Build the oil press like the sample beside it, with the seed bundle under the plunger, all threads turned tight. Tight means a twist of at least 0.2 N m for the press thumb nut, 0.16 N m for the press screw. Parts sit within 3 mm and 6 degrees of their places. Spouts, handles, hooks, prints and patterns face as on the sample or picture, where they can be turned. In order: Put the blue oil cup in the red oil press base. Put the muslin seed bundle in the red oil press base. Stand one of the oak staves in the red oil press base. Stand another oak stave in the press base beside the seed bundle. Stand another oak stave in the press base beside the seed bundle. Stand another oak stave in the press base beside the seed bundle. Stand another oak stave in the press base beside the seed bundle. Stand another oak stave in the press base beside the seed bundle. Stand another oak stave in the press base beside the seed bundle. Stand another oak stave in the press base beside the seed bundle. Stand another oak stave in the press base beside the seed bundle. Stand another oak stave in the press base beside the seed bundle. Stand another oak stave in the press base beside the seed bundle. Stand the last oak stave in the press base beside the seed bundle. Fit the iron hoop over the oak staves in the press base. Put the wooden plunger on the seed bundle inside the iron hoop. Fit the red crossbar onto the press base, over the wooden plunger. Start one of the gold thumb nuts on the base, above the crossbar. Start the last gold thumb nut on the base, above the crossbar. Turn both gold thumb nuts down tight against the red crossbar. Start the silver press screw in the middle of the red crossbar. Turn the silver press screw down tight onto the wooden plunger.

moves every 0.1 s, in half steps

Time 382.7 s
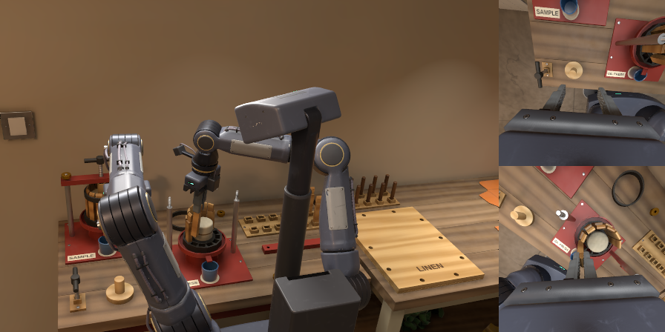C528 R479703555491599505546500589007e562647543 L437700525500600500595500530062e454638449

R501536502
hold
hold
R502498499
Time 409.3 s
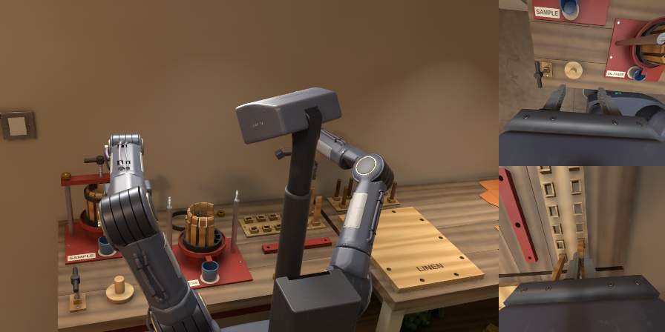C528 R559727630500600499470501595007e597668562 L437700525500600500595500530062e454639449

hold
R499488498
R501470497
R490454492501498502500
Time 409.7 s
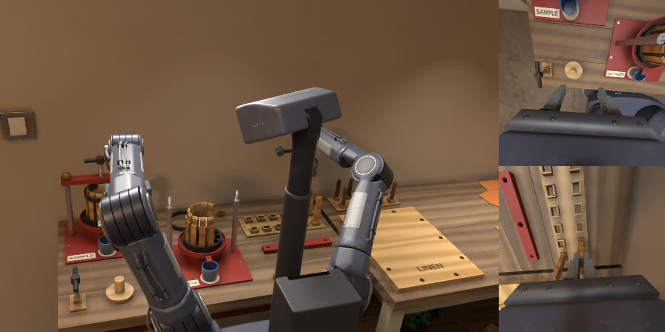C528 R559724630500600499470501595007e596667562 L437700526500600500595500530062e454639449

R473444482500492500500
R449442467500486500500
R423446451498478501500e475484495
R409452441497474502500
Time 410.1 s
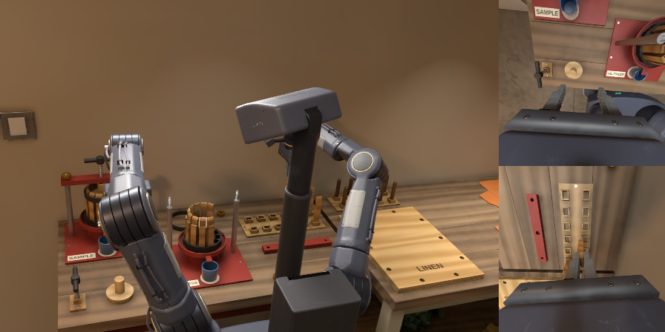C528 R548712624499600499460500592007e592663560 L437700525500600500595500530062e454638449

R405456439495472503500
R405456439495472503500
R405454439497472502500
R407454438498472504500
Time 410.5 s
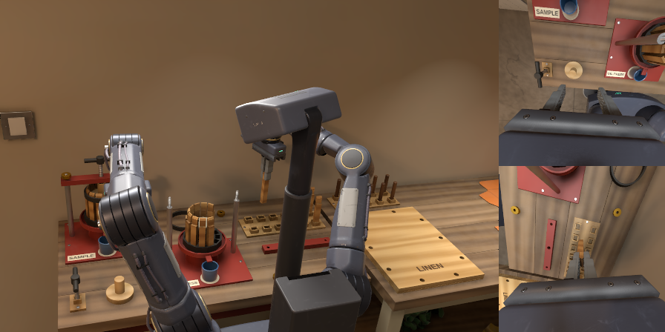C528 R524702609498600496439502579007e583660559 L437700526500600500595500530062e454638449

R406454433498472504500
R414454428498472504500
R423454419498472504500e458492492
R436454410496472505500
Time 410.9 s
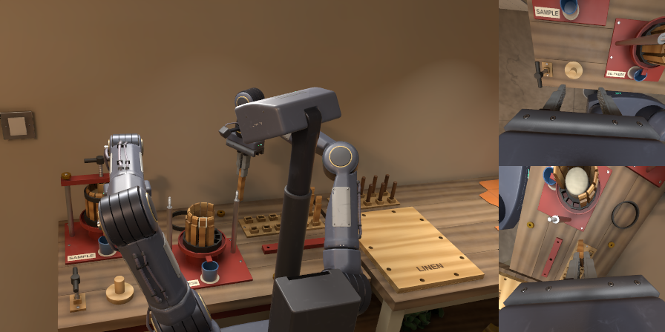C528 R506692593497600494424502565007e572658558 L437700525500600500595500530062e454638449

R446456404496474505500
R454464398498474504500
R461482396498474504500
R467510406498478504500
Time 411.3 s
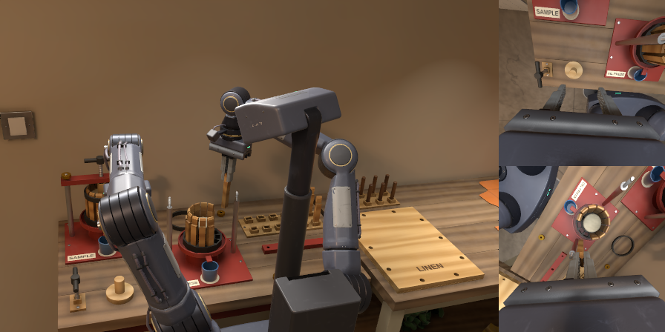C528 R496686571495599491413500548007e569653553 L437700525500600500595500530062e454638449

R475542432
R485566460498498501500
R491576480e511514517
R495574489
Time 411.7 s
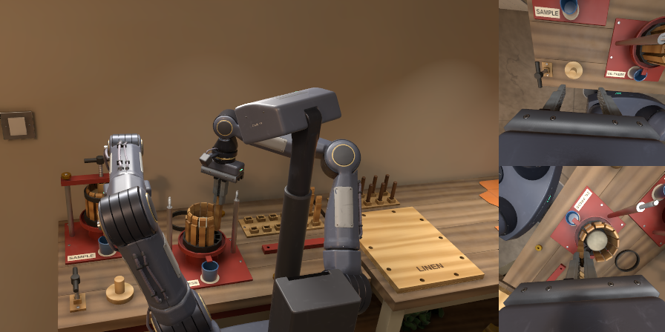C528 R492701563495599490411500546007e571654554 L437700525500600500595500530062e454639449

R497556495
R499536496
R501516497
hold
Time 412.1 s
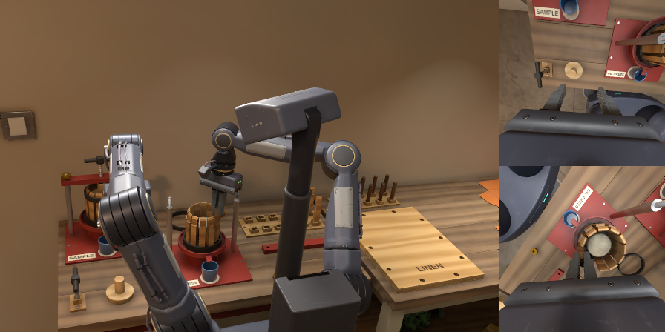C528 R492708563495599490411500546007e572655555 L437700525500600500595500530062e454639449

hold
hold
R502502499
R502508499
R503506501
